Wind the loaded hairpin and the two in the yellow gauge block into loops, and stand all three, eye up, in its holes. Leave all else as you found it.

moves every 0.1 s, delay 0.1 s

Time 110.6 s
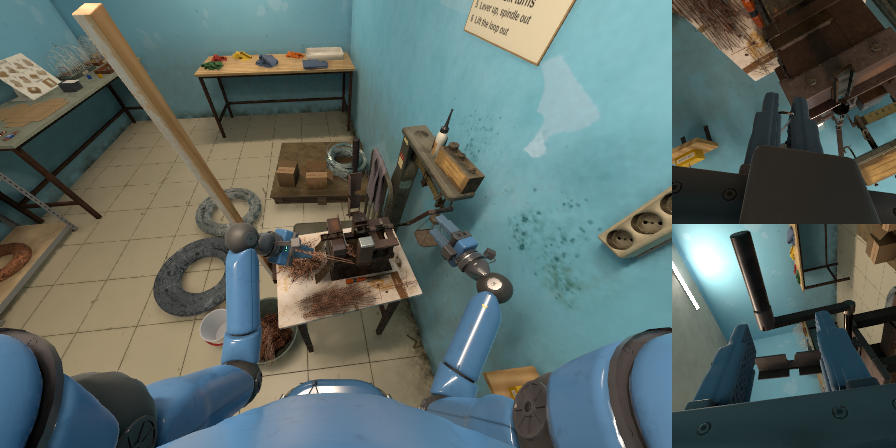C550 R580639368467507594501600493050e556657248 L479655350561574529516453587011e446655265 E500550

R520491505 L506497510475482489500
R512495503501501500500 L505499511476484491500
R506498501 L503502515480487495500
R501499500 L502505519486491498500
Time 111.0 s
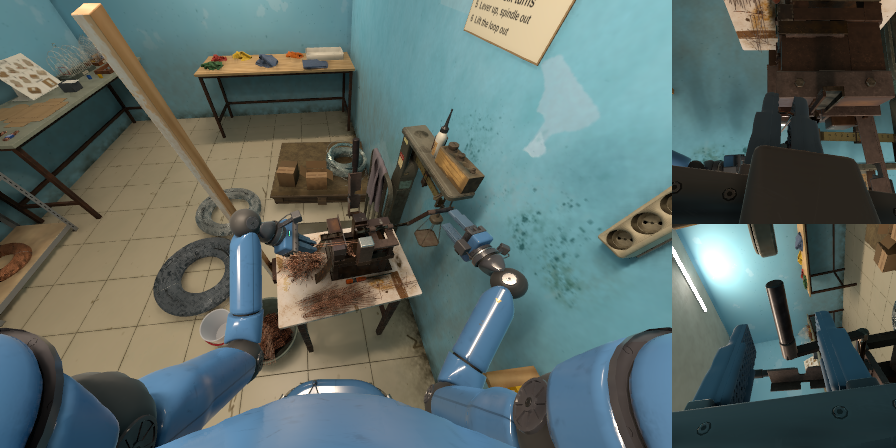C550 R588636370469505595501600496050e560657254 L482654354566573517487489598011e445652274 E500550

L500508523492495501500
L499510524496498503500
L499509519498499504500
L499506512
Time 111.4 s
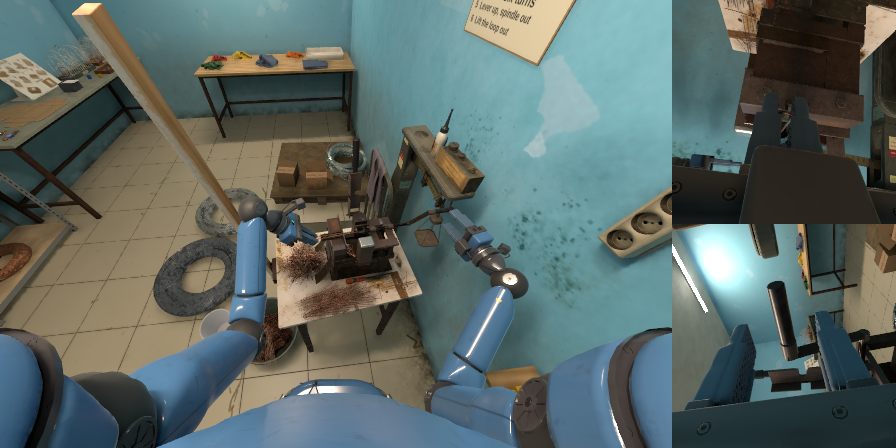C551 R588636370469505595501600496050e560657254 L482658364564576513480500598011e446648284 E500550

L500502505
L500500501
hold
hold
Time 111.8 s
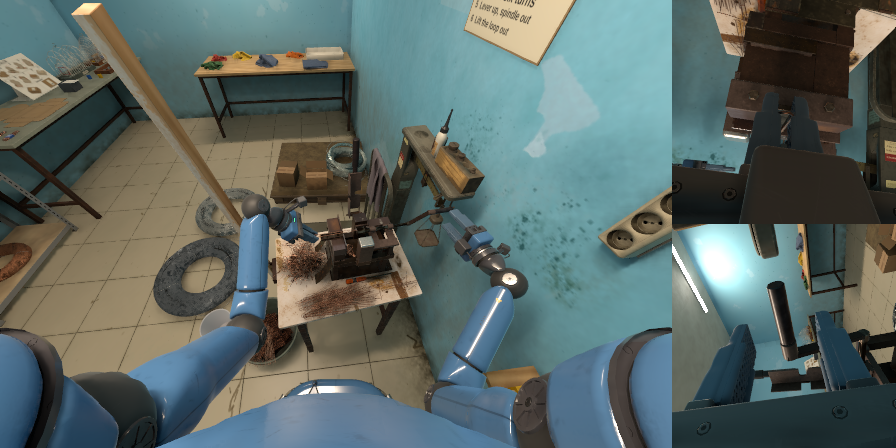C550 R588636370469504595501600496050e560657254 L482659367563577513480500598011e446647286 E500550

hold
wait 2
R500500501
hold
hold
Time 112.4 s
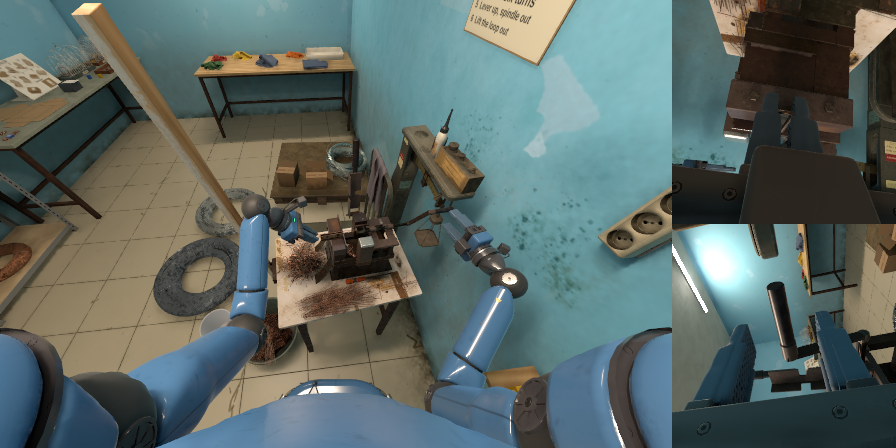C550 R588636371469504595501600496050e560657254 L482659367563577513480500598011e446647286 E500550

hold
L499501500
L498503500
L499504501
L499505501
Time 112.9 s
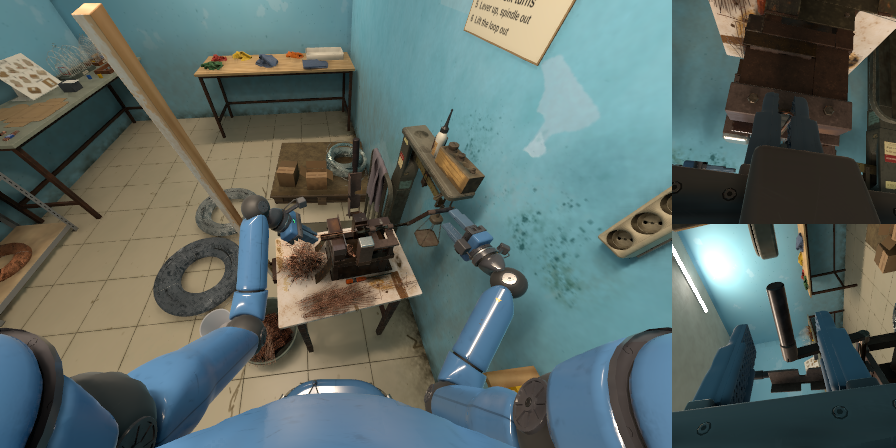C551 R588636371469505595501600496050e560657254 L481660367563577513480500598011e446647286 E500550

L500505500
L500504500
L500503500
L500502500500500500519
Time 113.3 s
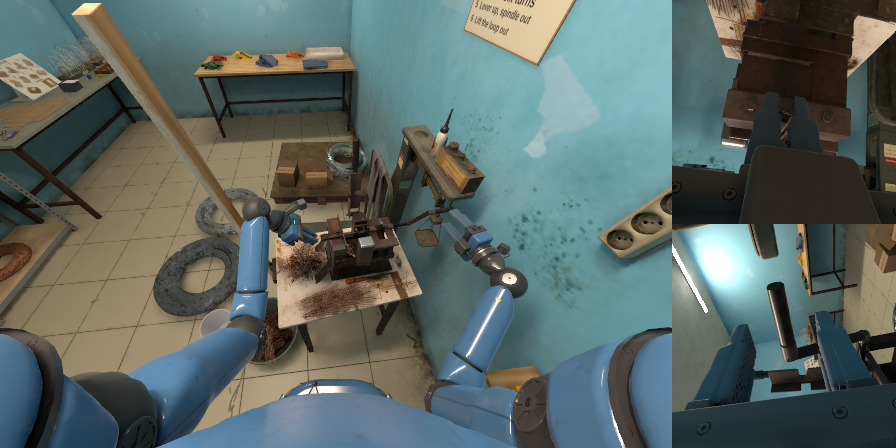C550 R588636371469505595501600496050e560657254 L481662367563577513480500598011e446648286 E500550

L500502500
hold
hold
hold
